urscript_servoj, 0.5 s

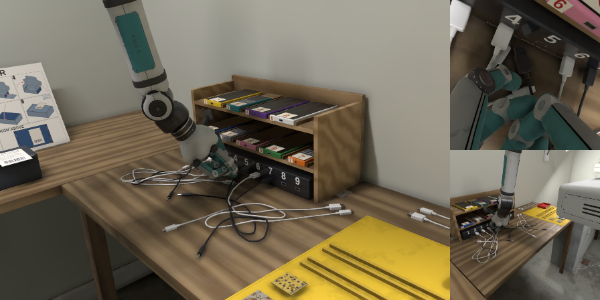R joints -18 60 106 42 -24 84, 646 115 28, 58 -11 -81, -32 -94 -10, 23, tips 0 -20 146, -21 7 91, 14 19 147, 14 3 115, 9 -7 117. Torso joints 808. Base. Camera 159 -779 459, 45 82 -34, 86 -50 -7
servoj([-0.3086, 1.0470, 1.8493, 0.7357, -0.4254, 1.4638])
rq_move(218)
set_thumb([0.000, -0.020, 0.146])
set_index([-0.021, 0.007, 0.091])
set_middle([0.014, 0.019, 0.147])
set_ring([0.014, 0.003, 0.115])
set_little([0.009, -0.007, 0.117])
set_torso([0.808])
set_base([0.000, 0.000, 0.0000])

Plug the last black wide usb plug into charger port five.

servoj([-0.2668, 0.8622, 1.9590, 0.8848, -0.2264, 1.2372])
rq_move(208)
set_thumb([0.000, -0.028, 0.147])
set_index([-0.020, 0.007, 0.093])
set_middle([0.016, 0.022, 0.147])
set_ring([0.013, -0.002, 0.111])
set_little([0.012, -0.004, 0.112])
set_base([0.000, 0.000, -0.0001])
